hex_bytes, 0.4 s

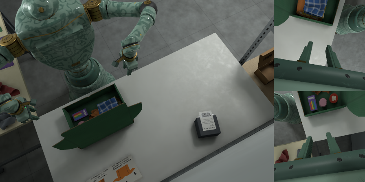R -554 1069 313, 16 99 6, 46 -2 -89, 37. L -101 1073 550, -15 98 -8, -45 0 89, 36. Base. Camera 2210, -4 93 37, 100 5 0

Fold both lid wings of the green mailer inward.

84681563C8197E9801A958537EE63A7F78017FDACC800800800
